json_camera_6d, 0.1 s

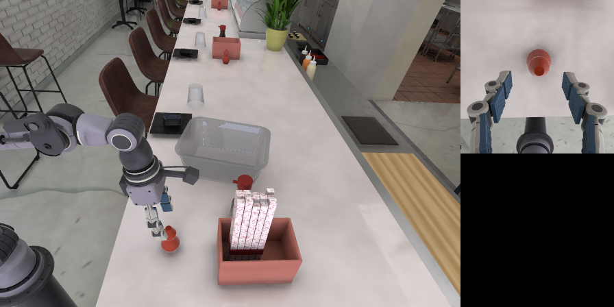R -147 145 574, 9 76 65, 1 65 -76, 63. Camera 1670, 8 -76 -64
{"arm": {"position": [-0.147, 0.145, 0.574], "rotation": [0.996, -0.073, -0.049, 0.010, 0.649, -0.760], "gripper": 0.063}}

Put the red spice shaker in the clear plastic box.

{"arm": {"position": [-0.142, 0.148, 0.572], "rotation": [0.995, -0.074, -0.061, 0.002, 0.647, -0.762], "gripper": 0.063}}
